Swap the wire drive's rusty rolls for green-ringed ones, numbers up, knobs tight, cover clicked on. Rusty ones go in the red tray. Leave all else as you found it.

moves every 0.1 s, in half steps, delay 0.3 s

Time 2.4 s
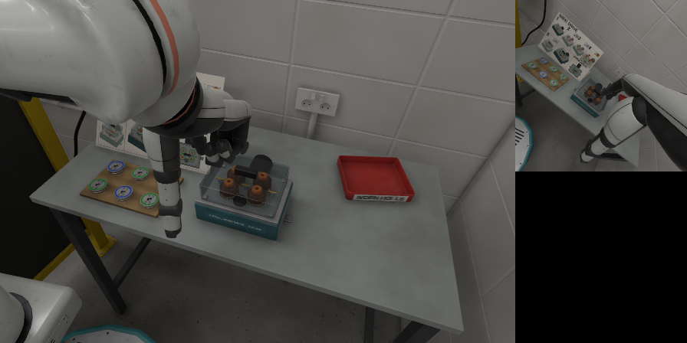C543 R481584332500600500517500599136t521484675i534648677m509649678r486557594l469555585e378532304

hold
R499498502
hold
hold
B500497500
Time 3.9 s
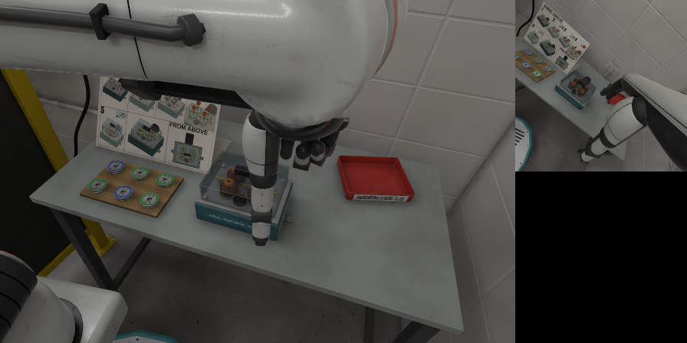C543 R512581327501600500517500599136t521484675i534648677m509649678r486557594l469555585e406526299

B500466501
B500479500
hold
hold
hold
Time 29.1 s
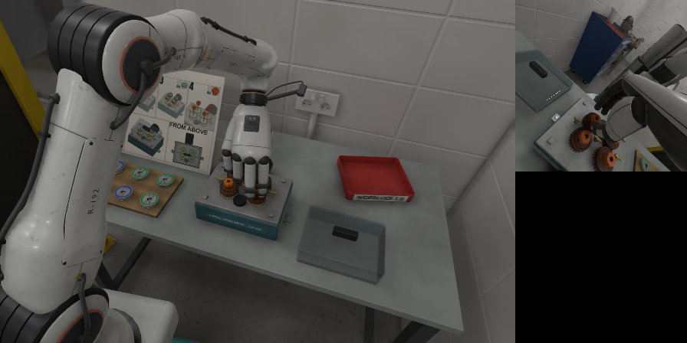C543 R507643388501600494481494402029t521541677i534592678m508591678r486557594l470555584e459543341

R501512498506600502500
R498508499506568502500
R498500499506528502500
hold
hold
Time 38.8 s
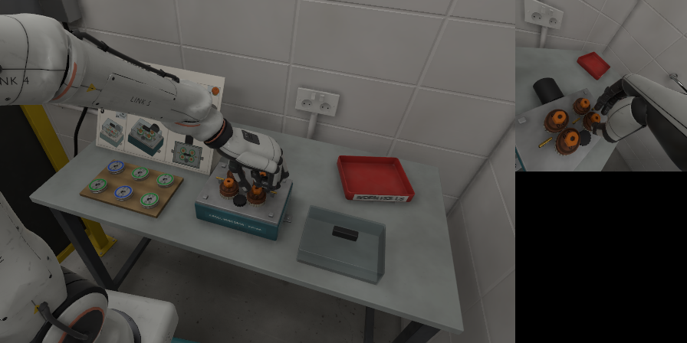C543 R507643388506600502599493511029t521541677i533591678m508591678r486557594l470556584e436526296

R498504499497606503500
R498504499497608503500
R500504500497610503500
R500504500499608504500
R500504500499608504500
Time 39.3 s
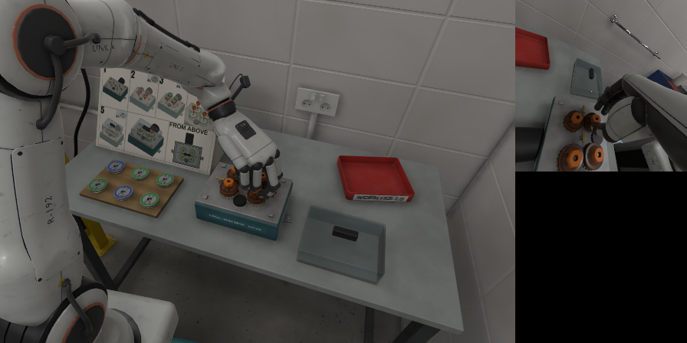C543 R507643388506600497567494426029t521541677i533592678m508591678r486557594l470556584e445532323

R500504497500610503500
R500504497502610504500
R500500497503610505500
R500504497505608504500
R500512497503606503500
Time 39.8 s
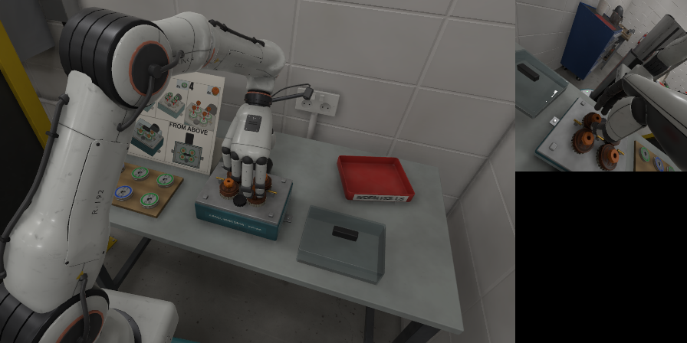C543 R507643388501600494469494405029t521541677i533592678m508591678r486557594l470556584e461545342

R500512497503584503500
R500504500506542502500
hold
hold
hold
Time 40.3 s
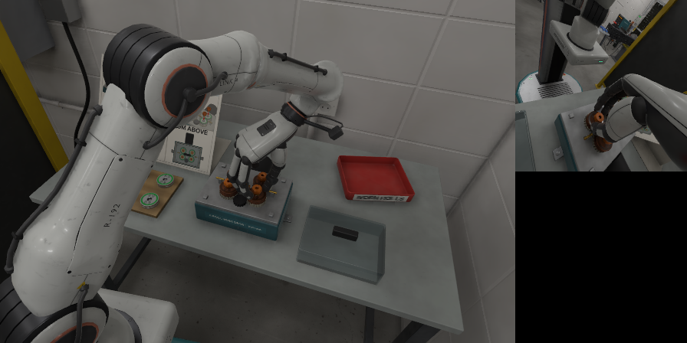C543 R507646388496600495406494465029t521541677i533592678m508591678r486557594l470556584e474548337

Rt500506500i500495500m501495500
hold
Rt500506500i500495500m500494500
Rt500500499i500495500m500494500
Ri500495500m500498499
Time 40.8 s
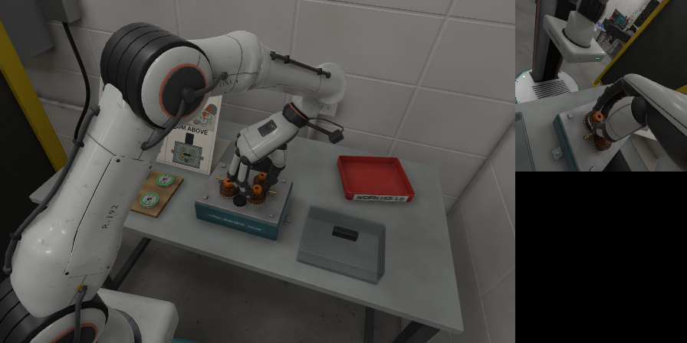C543 R507646389495600498406495467024t521544677i533589678m509589678r486557594l470556584e474547336

Rt500503499i500499500
Rt501510498i500499499m500498498r500500499l500500499
Rt501515497i499497498m499495498r500500496l501500496
R500498497500480500500t501513497
R497498497500438500500r500500496l501501496
R496498499500406500500t501513497i499495499m500494498r500500496l501501496
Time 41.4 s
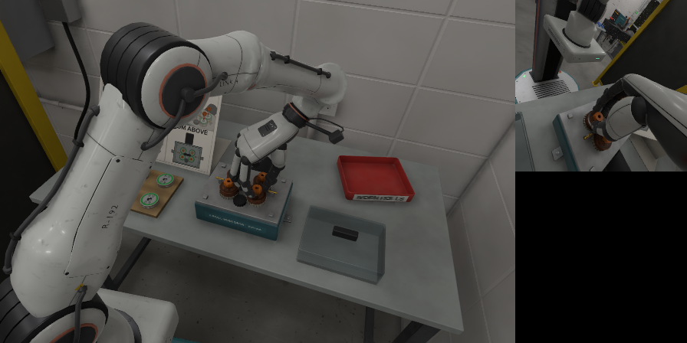C543 R507646389495600498406495467019t521545677i534585678m509585678r486557593l470556584e474547336

R496498499498392499500t501515496i499494498m500494498r500501496
R496498499497388497500m500494498r500501496l500501497
R496498499497388497500r500501496l500501497
R496498499496388499500r500501496l500501497
R497498497497388497500
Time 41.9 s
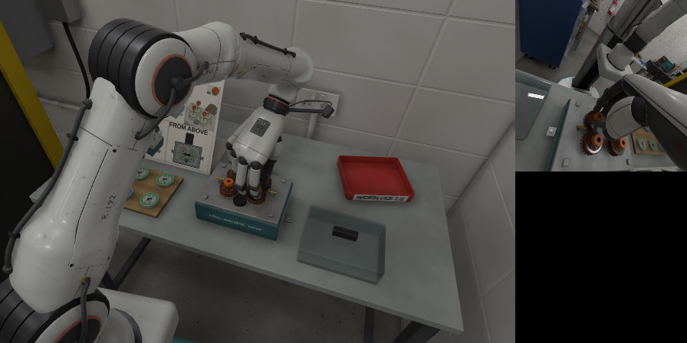C543 R507646389497600497452496412017t522546677i533585678m508584678r486557586l470557578e468548342

R497498497498390499500r500501497l500501497
R498496496498390499500
R498496496500392497500r499502498l500501498
R498498496501392498500
R498498496501396498500
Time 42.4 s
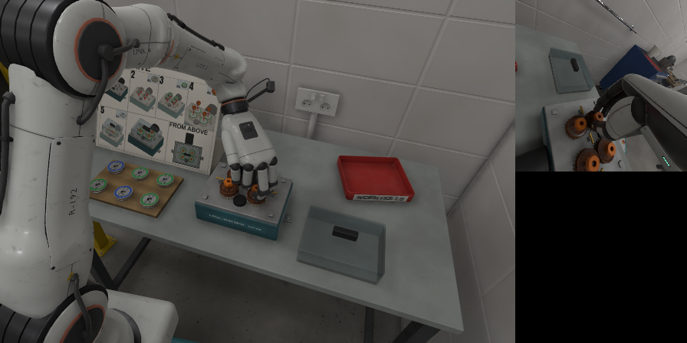C543 R507646389502600495553495416017t522546677i533585677m508584678r486559581l469559573e451537334

R498496496501404498500
R498498496501410498500
R499498494503418500500
R499498494503424500500
R498498496503430500500
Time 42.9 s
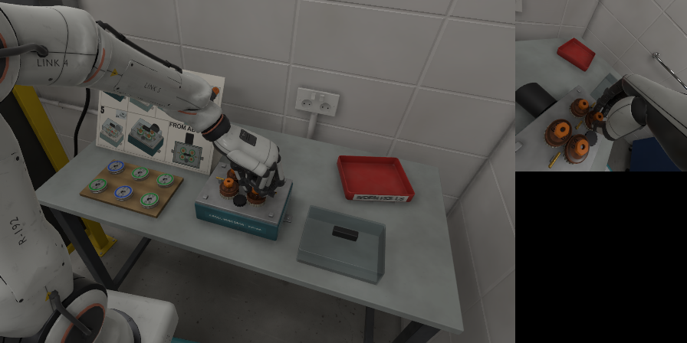C543 R507646389506600499600494497017t522546677i533585677m508584678r486560580l469559572e440527307

R500498497503444500500
R500498497504458501500
R500498497504466501500t499514496r500501499
R501498498503474500500
R501498498502480501500
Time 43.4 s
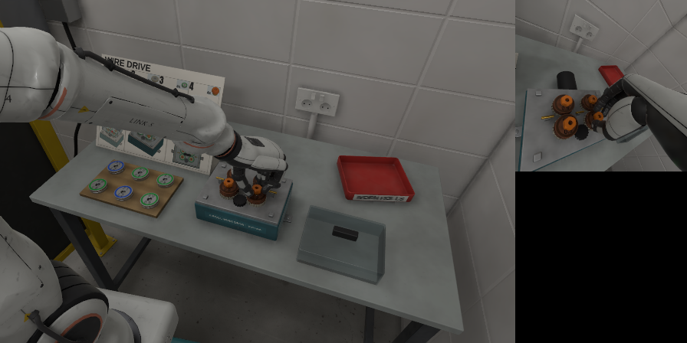C543 R506646388505600502582495557017t522547677i534585678m508585678r486560580l469559572e434526292

R501498498502482501500
R501498498503484500500
R501498498500484500500
R501498498500484500500
R501498498502484501500
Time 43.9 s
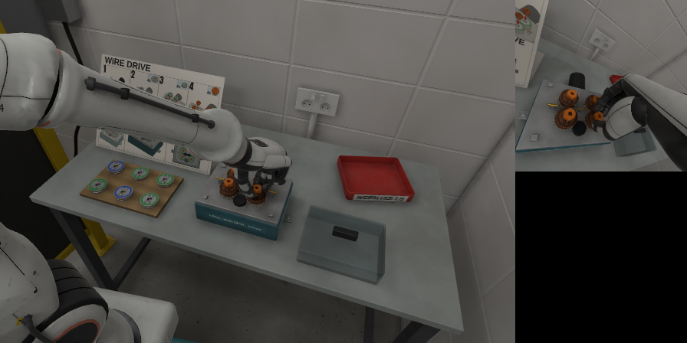C543 R506646388504600504566494575017t521547677i534586678m508585678r486561579l469559572e432526291

R501498498502484501500
R501498498500480500500
R501498498500478500500
R501498498502472501500
R501498498502466501500
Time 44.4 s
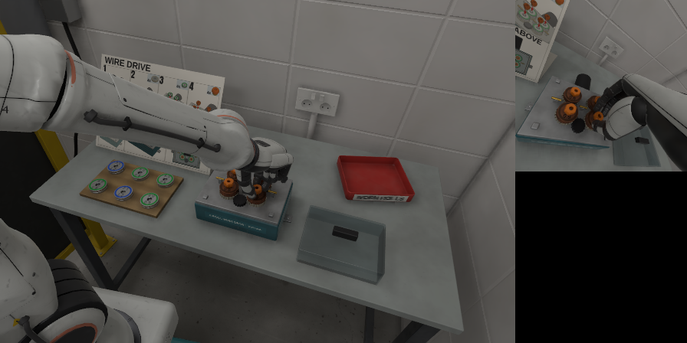C543 R506646388504600505553494584017t522547677i534586678m508585678r486561579l469559572e433526292

R501498498502458501500
R503498500502446501500
R503498500500440503500
R502498501500426503500
R502498501500412503500
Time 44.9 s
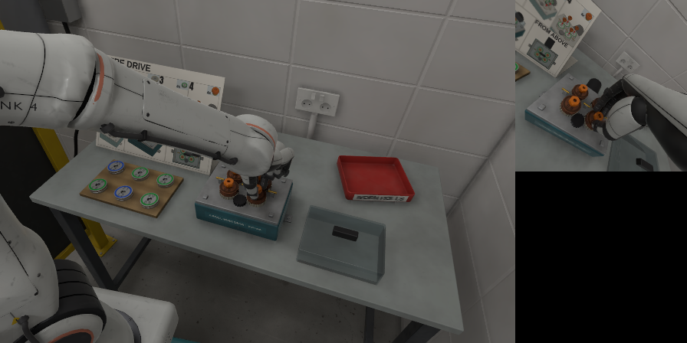C543 R507646388503600506522494597017t521547677i534586678m508585678r486561579l469559572e436526295

R502498501499404504500
R502498501499400504500
R502498501497396503500
R499498502497396503500
R499498502496416505500
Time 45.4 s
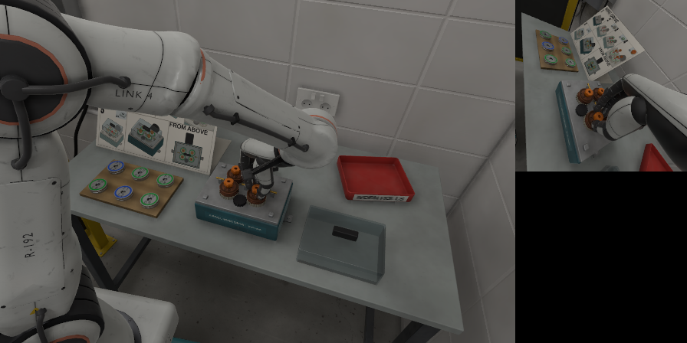C543 R507645388499600506445494583017t521546677i533585678m508585678r486561579l469559572e455530308

R499498502495460503500
hold
hold
Rt499512497i499495499
R498496499499510502500t500504499i500498500m500498499
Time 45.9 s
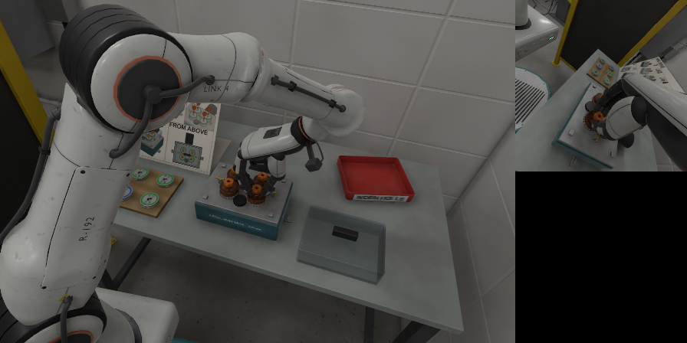C543 R507645388496600503405495530017t521546677i533585678m508585678r486561579l469559572e471539323

R497488497499540502500t500499500i500501500m500501500
R497484497500572500500t500499500m500501500
R497484497501594498500t501499500i500502500m500502500
R495490496501604498500t501499500i500503500m500503500
R495496496501602498500t501497500i500505500m500506500r500499501l500499501
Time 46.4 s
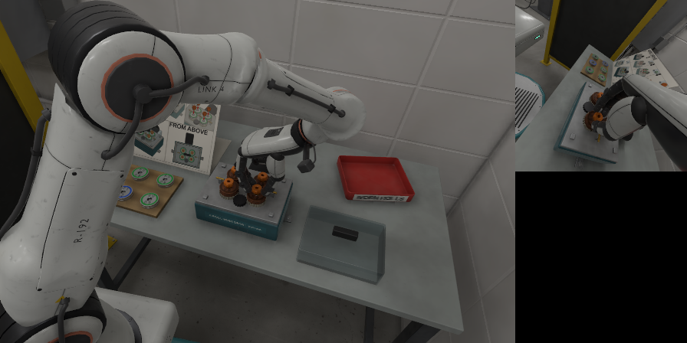C543 R507645388495600503413494548020t521544677i534586678m509586678r486561579l469559572e469538321

R495498496503596497500r500500505l501498505
R497498495503590497500r500498505l501496506
R497496495503578497500t500500499r500498509l501498508
R497496497501568496500r500499506l500499504
R497498500501556496500r500500505l501500502
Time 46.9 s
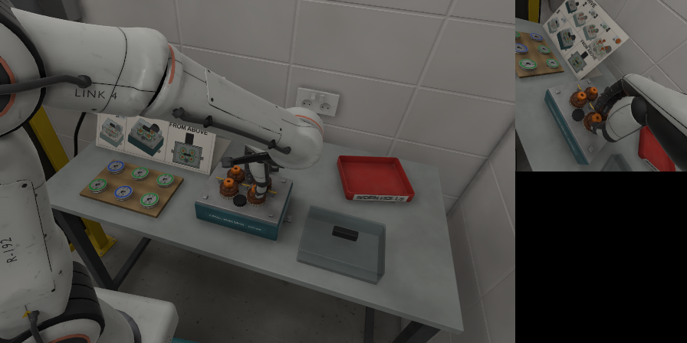C543 R507643388498600505487495599029t521541677i534591678m508591678r486560582l469558575e449528304

R497498500501546496500r500500503l501500502
R498498499500536497500r500500503
R498498499500530497500l500500502
R499498502500526497500r500499502l500500503
R499498502500522497500
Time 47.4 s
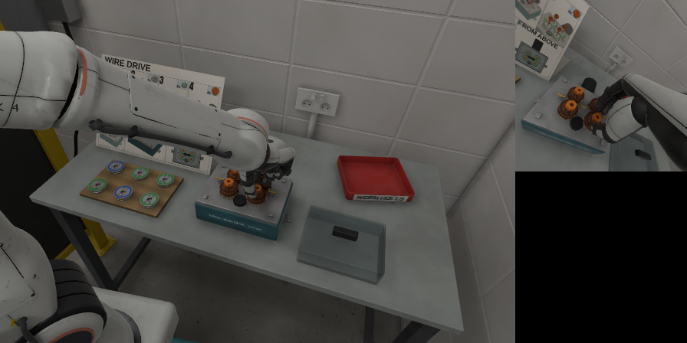C543 R507643388502600506542494591029t522541676i534591678m509592678r486558591l470556581e434526293

R500498500498518499500
R500500500500518500500
R500500500500518500500
R497500500500518500500
R500498500500518500500
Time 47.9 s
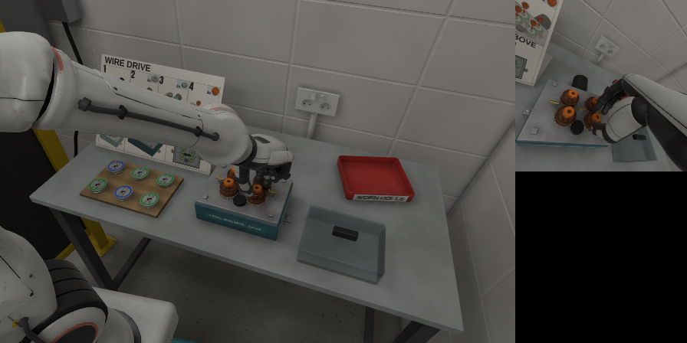C543 R507643388504600505561494579029t521541676i534591678m509592678r486557593l469556584e431526290

R500500500500520500500
R500500500498524499500
R500500500498530499500
R500498500498534499500
R500498500500544500500
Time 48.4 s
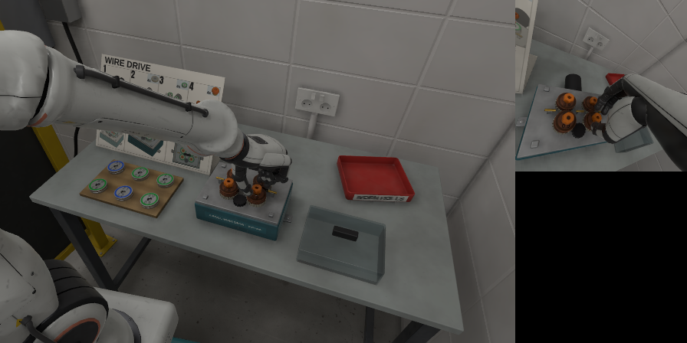C543 R506643388504600504574494566029t521541676i534591678m509592678r486557593l469556584e431526289

R502498501500562500500
R502500501498576499500
R500502503498584499500
R499502502497588500500
R499502502497594500500
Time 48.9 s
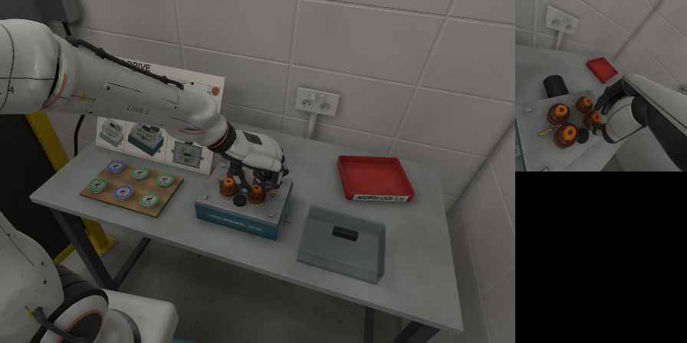C543 R507643388505600503596494527029t521541676i534591678m509592678r486557593l469556584e434526293

R499504502496602502500
R499504502497604503500
R500504500497608503500
R498504499497610503500
R498504499499610504500
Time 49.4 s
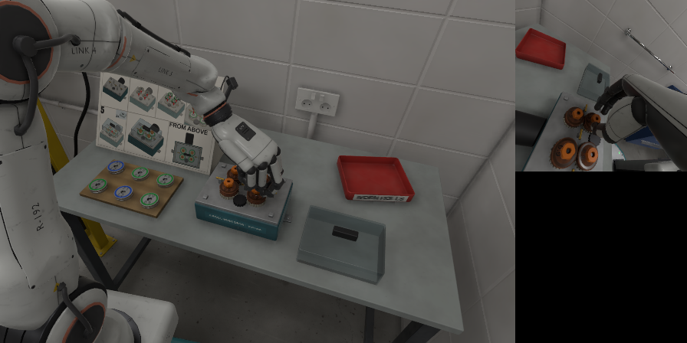C543 R507643389506600498581494441029t521541676i534591678m509592678r486557593l469556584e443530317

R500504497499610504500
R500504497502610504500
R501504498502608504500
R500500497502608504500
R500504497503610503500
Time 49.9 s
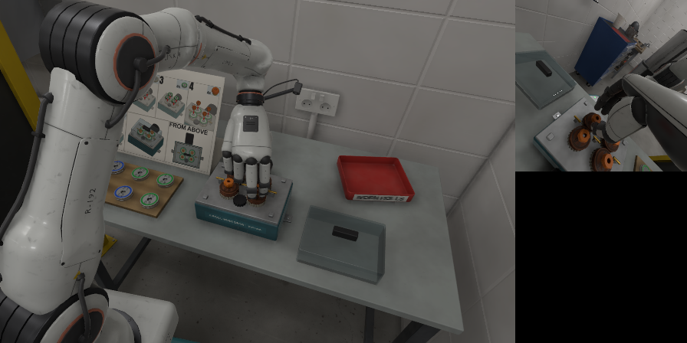C543 R507643388502600494488494401029t521541676i534591678m509592678r486557593l469556585e458542340

R500510497505606504500
R500512497505586504500
R500504500506542502500
hold
hold
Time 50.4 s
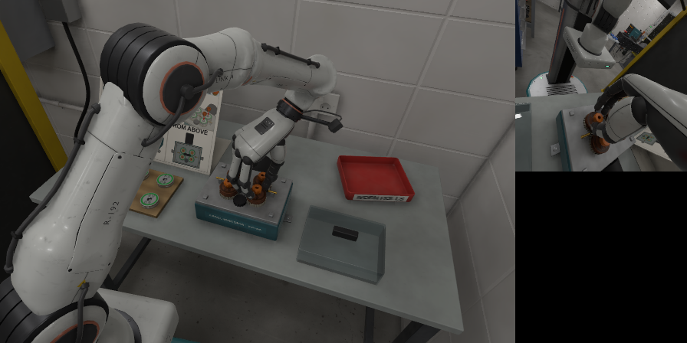C543 R507645388496600495410494457029t521541676i534591678m508592678r486557593l469556585e472548339

hold
Rt500504500i500496500m500494499
hold
Ri500496500
Rt500498500i500496500m500496500
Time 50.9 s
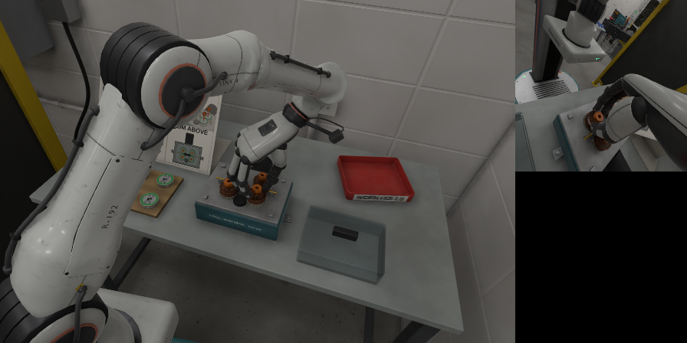C543 R507646388495600498406495467029t521541676i534591678m509592678r486557593l469556585e474547336

Ri500496500m500496500
Ri500495500m500501500
Rt500501500i500499500m501500500
Rt500506499i499498499m500498499r500500499l501500499
Rt501510498i499497498m500495498r500500496l501501496
Rt500506499i499498499m500497499
R498498499500480500500t500506499i500497499m500497499r500500496l501501496
R498498499500436500500t500507499i499496499m500496499r500500496l501501497
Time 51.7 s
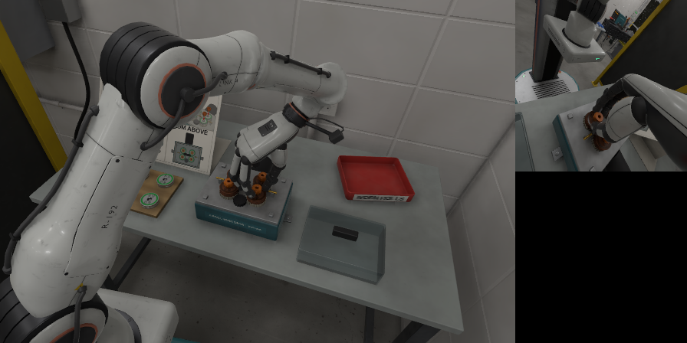C543 R507645388495600498406495467021t521543676i534585678m509586678r486557593l470556584e474547336

R497500500500404500500t501508498m500495498r500500496l501501497
R497500500498390499500t501510497i499496499m500494498r500501496l500501497
R496498499497388497500t500511497i499495499r500501496l500501497
R496498499497386497500r499501496l500501497
R497498497497386497500i499495498r499501496l500501497
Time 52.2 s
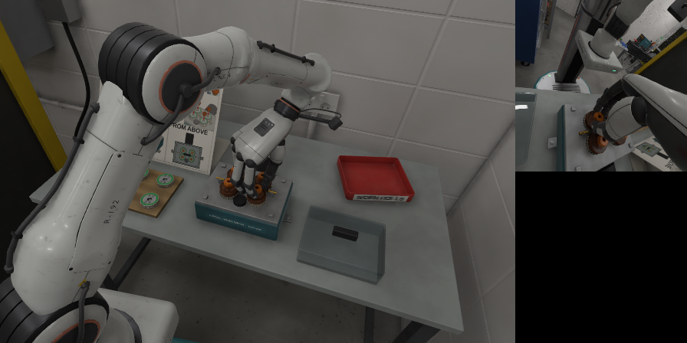C543 R507646388496600498428495431019t522544676i533584678m509585678r486557587l470557578e471548340

R497498497497388497500l500501497
R497498497498388499500
R497498497498388499500t499512497r500502498
R497498497500388497500
R497498497501394498500
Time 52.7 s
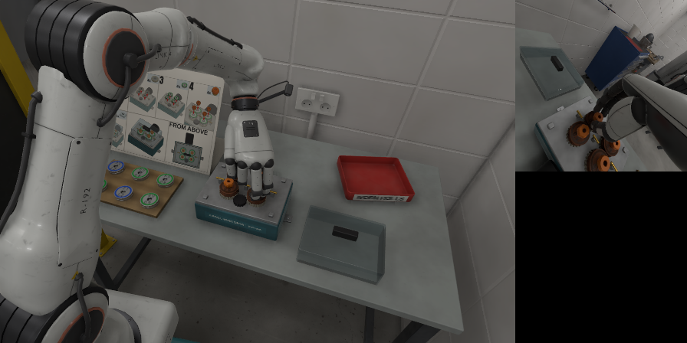C543 R507646388501600495527495404018t522544676i533584677m509584678r486559581l469559574e454539337

R498498496501398498500
R498498496501406498500
R498498496503412500500
R498498496503418500500
R498498496503426500500
